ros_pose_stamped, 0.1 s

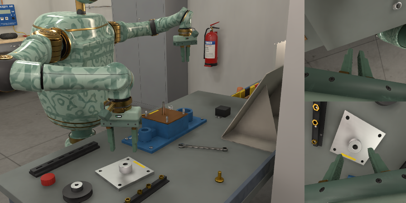R 423 -399 89, 0 0 -100, -98 -19 0, 57. L 418 362 213, 1 0 -100, -81 -59 -1, 13. Base. Camera 799 -1126 491, -34 89 -31, 94 35 -4
right_pose: {position: {x: 0.4227, y: -0.3987, z: 0.0893}, orientation: {x: -0.770, y: 0.638, z: 0.000, w: 0.002}}
right_gripper: {position: 0.0569}
left_pose: {position: {x: 0.4179, y: 0.3616, z: 0.2130}, orientation: {x: -0.891, y: 0.453, z: -0.003, w: 0.002}}
left_gripper: {position: 0.0128}
base: {forward: 0.0000, left: 0.0000, turn_left: 0.000}

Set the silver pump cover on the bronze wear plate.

right_pose: {position: {x: 0.4228, y: -0.3986, z: 0.0896}, orientation: {x: -0.770, y: 0.638, z: 0.000, w: 0.002}}
right_gripper: {position: 0.0575}
left_pose: {position: {x: 0.4185, y: 0.3618, z: 0.2126}, orientation: {x: -0.893, y: 0.451, z: 0.001, w: -0.002}}
